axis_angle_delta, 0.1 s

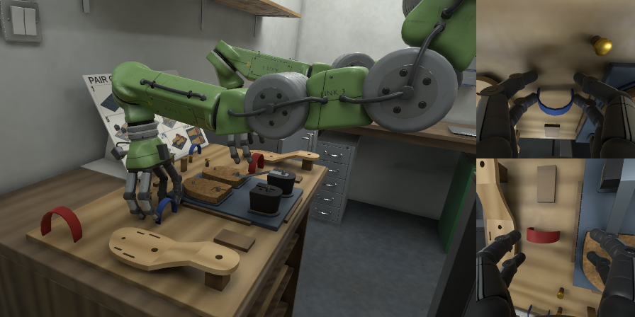R 461 -145 94, -25 -25 -94, -7 97 -24, 95, tips 19 -56 147, 18 56 147, -18 56 147, -18 -56 147. L 536 172 32, -24 2 -97, -2 -100 -2, 49, tips 18 32 146, 18 -33 147, -18 -33 146, -18 33 147. Base. Camera 155 671 365, 36 -87 -33, -91 -41 7

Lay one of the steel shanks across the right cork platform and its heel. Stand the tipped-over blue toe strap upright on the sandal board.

right position: 0.3 -5.1 0.1; rotation: 0.66 -0.74 -0.15 6.6; gripper: 9.8; thumb: 0.0 -0.1 0.0; index: 0.0 0.1 0.0; middle: 0.0 0.2 0.0; ring: 0.0 -0.2 0.0
left position: 0.0 0.0 0.0; rotation: -0.62 -0.74 -0.28 0.1; gripper: 4.9; thumb: 0.0 0.0 0.0; index: 0.0 0.0 -0.1; middle: 0.0 1.9 -0.4; ring: 0.0 -1.9 -0.5
